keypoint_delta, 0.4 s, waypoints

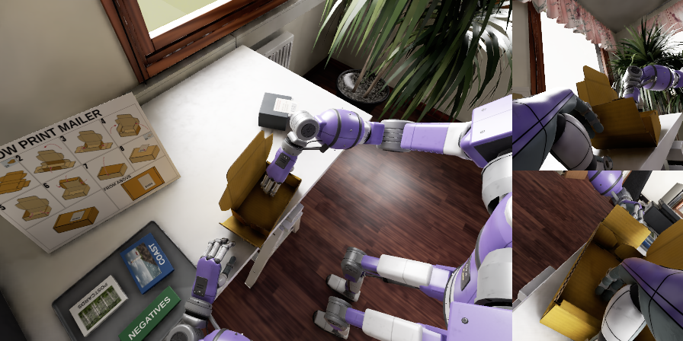R 93 706 383, -2 100 6, -61 3 -79, 67, tips 15 5 124, 21 88 124, 4 87 125, -12 82 122. L -52 688 154, 45 55 70, 12 74 -66, 34, tips 15 -22 124, 21 -72 125, 4 -71 125, -13 -72 122. Base. Camera 1464, 2 85 52, 100 -3 0

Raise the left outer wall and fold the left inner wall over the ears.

R499510498496497494515501518t500506500i500494500m500500500r500500500 L525479541482518491508508492t500501500i500500500m500500501r500500500 B500500500
